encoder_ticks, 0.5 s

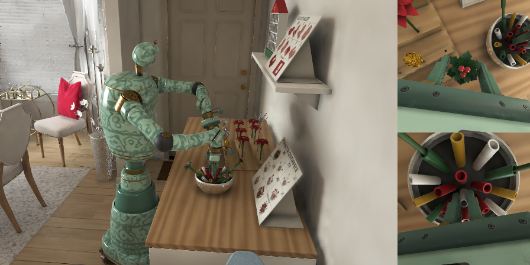R joints 67 42 -73 89 102 -105 -101, 503 -251 905, 0 0 -100, -3 -100 0, 15. L joints 89 21 -94 104 79 -75 77, 502 -22 1012, 42 -33 -85, -57 -82 4, 55. Torso joints 371. Base. Camera 547 -1755 1691, -8 93 -35, 100 9 2
2807,2529,1223,3059,3214,850,896,15,3061,2292,979,3233,2946,1195,2924,55,371,0,0,2048

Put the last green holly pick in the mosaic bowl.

2802,2529,1222,3060,3208,855,893,0,2845,2353,1051,3364,2559,1457,2998,51,371,0,0,2048
